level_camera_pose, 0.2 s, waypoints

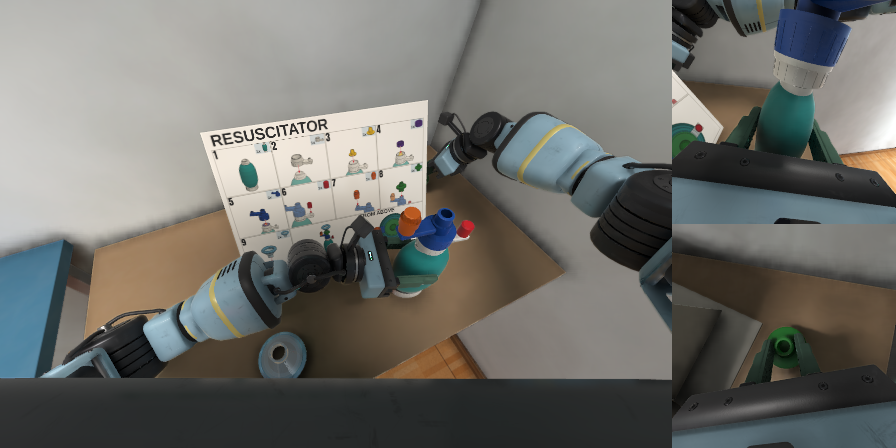R 238 489 542, -45 82 35, 62 1 78, 30. L 158 417 223, 98 16 12, 13 0 -99, 62. Base. Camera 541, 0 81 59, 100 0 0
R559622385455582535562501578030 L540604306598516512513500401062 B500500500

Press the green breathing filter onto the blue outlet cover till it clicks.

R559622386455582535562501578014 L540605306598517513513500401059
